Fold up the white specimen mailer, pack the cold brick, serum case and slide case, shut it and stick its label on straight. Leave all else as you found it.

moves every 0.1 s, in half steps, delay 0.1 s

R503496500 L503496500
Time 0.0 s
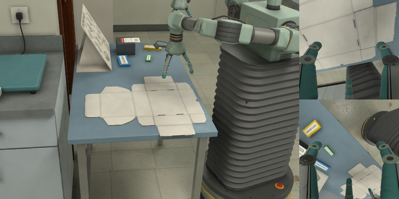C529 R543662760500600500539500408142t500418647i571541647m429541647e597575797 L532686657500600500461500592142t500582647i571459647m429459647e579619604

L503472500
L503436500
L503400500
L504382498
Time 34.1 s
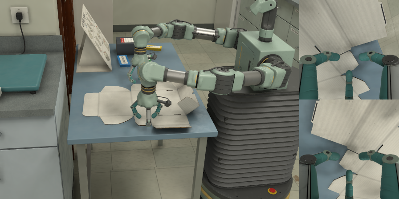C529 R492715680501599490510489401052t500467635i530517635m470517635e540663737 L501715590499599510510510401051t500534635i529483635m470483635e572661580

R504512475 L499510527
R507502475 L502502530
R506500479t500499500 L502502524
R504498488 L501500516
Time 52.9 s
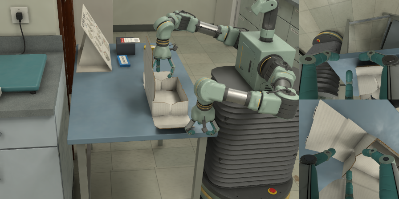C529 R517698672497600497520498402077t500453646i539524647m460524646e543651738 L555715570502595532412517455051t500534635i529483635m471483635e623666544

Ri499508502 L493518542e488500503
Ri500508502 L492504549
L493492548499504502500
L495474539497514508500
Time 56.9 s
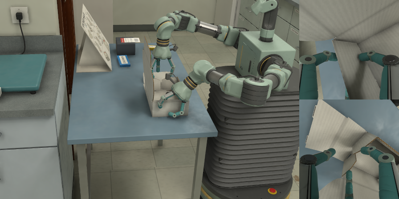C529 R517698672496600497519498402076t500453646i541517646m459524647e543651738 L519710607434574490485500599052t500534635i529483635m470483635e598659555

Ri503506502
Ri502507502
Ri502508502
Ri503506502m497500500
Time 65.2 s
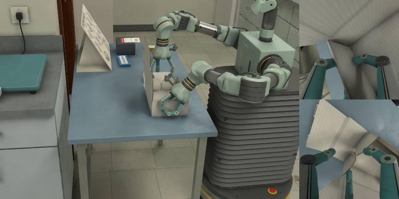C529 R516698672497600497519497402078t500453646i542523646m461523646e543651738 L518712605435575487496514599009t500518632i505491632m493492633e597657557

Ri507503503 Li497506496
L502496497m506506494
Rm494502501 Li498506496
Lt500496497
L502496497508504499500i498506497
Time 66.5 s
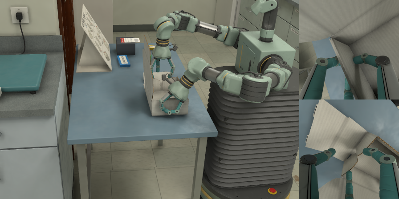C529 R516698672496600497519498402080t500453646i541524647m457525647e543651738 L519711605443582492492504600008t500519633i506494632m494494633e597656557

Ri507503502m497499500
Ri507503502m498499501 Lt500495497i498504498m503504497
Lt500492495i494506495m507506494
Rm499500501 L500502503t500488492i489509490m511509489
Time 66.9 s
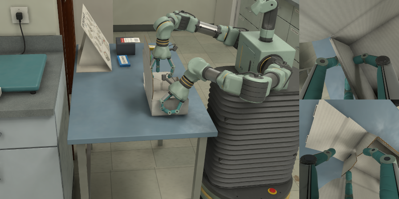C529 R516698672497600497519498402080t500453646i541524646m457523647e543651738 L519711605443582492492504600008t500519633i506494632m494494633e597656557

Rm500501501 Li488509489m512509488
L500504503t500487492m513509488
L500504503t500487491i487510488m514510487
Ri506503502m500501500 Lt500486490i485511486m516511485
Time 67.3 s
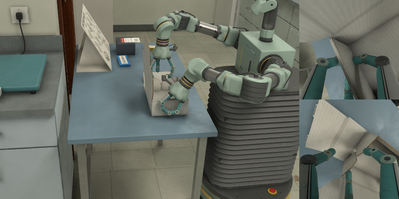C529 R516698672496600497519498402080t500453646i542524646m457523647e543651738 L519712605443582492492504600006t500517632i505494632m494495632e597657557

Rm501500500 Lt500485489i483512484m517512483
hold
hold
Ri505502502m502500501
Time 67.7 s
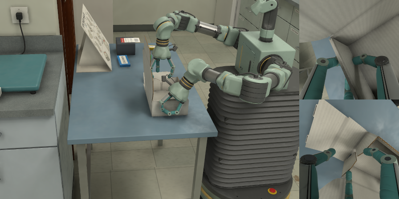C529 R516698672497600497519498402080t500453646i542524646m458523646e543651738 L519712605443582492492504600005t500517632i505495631m494495632e597657556

hold
L499500504496504505500t500487491i486510487m515510486
Rm502501501 L501504506489512511500t500489493i488509490m513509489
Ri504501503m503501501 L501508506481520518500t500490493i490508491m512508490
L501514506478526518500t500491494i491508492m511508491
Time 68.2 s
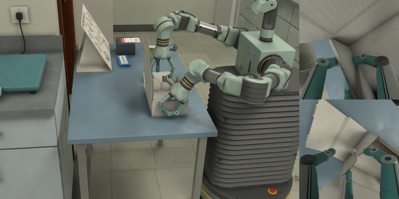C529 R516698672496600497519498402080t500453646i542524646m458524646e543651738 L519713605440579491496508600005t500517632i505494632m494495632e598658556

L501518506479524514500t500492495i492508493m510508492
Ri504501503m504500501 L500528503t500494495i494508493m510508492
Ri504501503 L502536501t500496497i495509494m509508493
Rm505499501 L502542501i496509494
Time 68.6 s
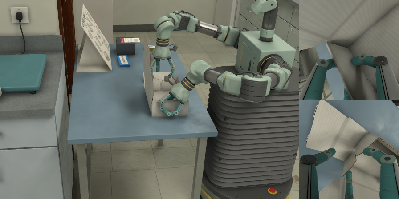C529 R516698672496600497519497402080t500453646i541524646m457525647e542651738 L518712605438577488502517599007t500514631i504491633m493493633e597657557

L500544500t500497498
Rm506499500
L500538497t500497498i493511493m508510492
L500536497501512511500t500496498i492512492m509511491
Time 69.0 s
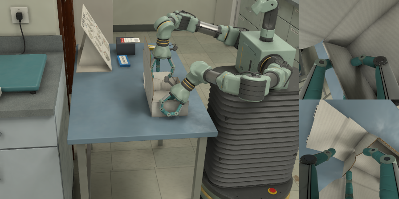C529 R516698672496600497519497402079t500453646i541524647m458524647e542651738 L519713606438577487501518598008t500513630i505489632m494491633e596657557

Rm506499500 Li491513492m510511491
hold
Ri504501503m505499500 Li492511493m509509492
Lt500499499i496505497m504504497
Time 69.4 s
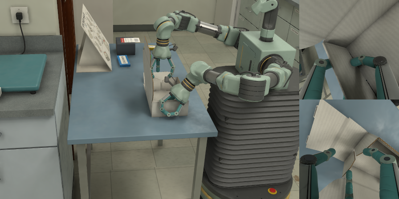C529 R516698672497600497519497402078t500453646i541524647m460523647e542651738 L519714606437577486501519598007t500512630i505489632m494491633e596657558

L501534496t500501500i500500501m499500500
Ri504501502 L501538493501514508500i501501500
Rm503500500 L500536490498514509500
Ri504500502 L500538490498514509500i500503499m501502499
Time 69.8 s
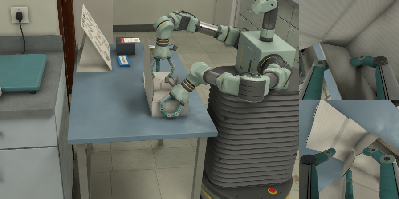C529 R516698672497600497519497402077t500453646i541524646m461523646e543651738 L519715607437577487504520598013t500514630i506485633m492488634e595657558

Rm502500500
Rm502501500 Lm501503499
Li499505500m501504499
Rm501501500 Li499506499
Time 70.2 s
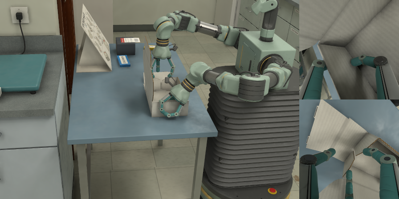C529 R516698672497600497519497402077t500453646i541523646m461523646e542651738 L519715607438577487506521598014t500514630i506484633m493487633e595657558

Li499507499m502505498
Rm501501501 Lm502506498
L498530486505506509500t500501502i502512498m500509497
Rm501501501 L495516486509506505500t500497499i496515494m506512493
Rm500500501 L494504485510504500500t500492496i490517489m512514488
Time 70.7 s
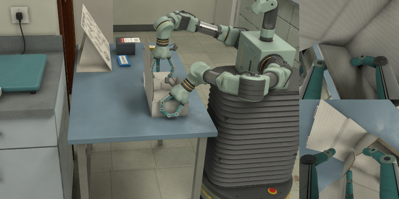C529 R516698672497600497519497402077t500453646i541523646m460524646e542651738 L519715606439578487505521598013t500514631i506485633m493489633e595657558

L493494487512506494500t500490494i488518487m514515486
L496486492512508491500i489515488m512513487e517490491
Ri502501503m498501501 L501482496510510490500t500492495i489513489m512512488e517488491
Rm497501501 L504482498508510493500t500492496i490511491m510511490
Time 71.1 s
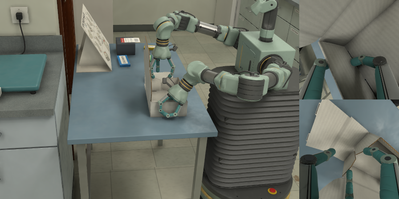C529 R516698672497600497519497402077t500453646i543523646m462523646e543651738 L518715605442581487504518598007t500513631i506490632m494492633e595656558

Rm496502501 Lt500493496i491511492m509510491
Ri501502503m495502501 Lt500494496i492510493m508509492
Ri501502503 L504494498t500495496i494509494m507509493
Ri501502503m495502502 Li495508495m506508494
